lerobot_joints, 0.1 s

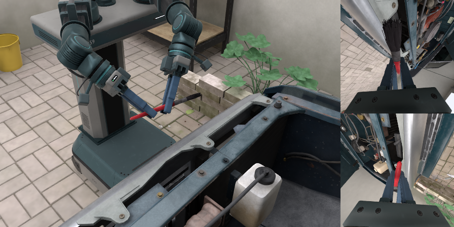R joints 33 41 41 48 -69 -129, 617 -336 987, 67 40 -63, -73 21 -65, 13. L joints -31 84 95 33 -49 -101, 631 -294 985, 35 -69 -63, 74 -21 64, 16. Torso joints 647. Camera 1111 -755 1497, -56 55 -62, 70 71 0
{"right_j1.pos": 32.6, "right_j2.pos": 41.2, "right_j3.pos": 41.1, "right_j4.pos": 48.0, "right_j5.pos": -69.4, "right_j6.pos": -129.0, "right_grip.pos": 17, "left_j1.pos": -31.0, "left_j2.pos": 83.9, "left_j3.pos": 95.0, "left_j4.pos": 33.0, "left_j5.pos": -48.8, "left_j6.pos": -100.6, "left_grip.pos": 19, "t1.pos": 647.2}

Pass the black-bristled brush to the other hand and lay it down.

{"right_j1.pos": 32.4, "right_j2.pos": 41.1, "right_j3.pos": 41.1, "right_j4.pos": 47.7, "right_j5.pos": -69.4, "right_j6.pos": -129.5, "right_grip.pos": 55, "left_j1.pos": -31.0, "left_j2.pos": 84.2, "left_j3.pos": 95.3, "left_j4.pos": 33.1, "left_j5.pos": -48.7, "left_j6.pos": -100.6, "left_grip.pos": 0, "t1.pos": 647.2}
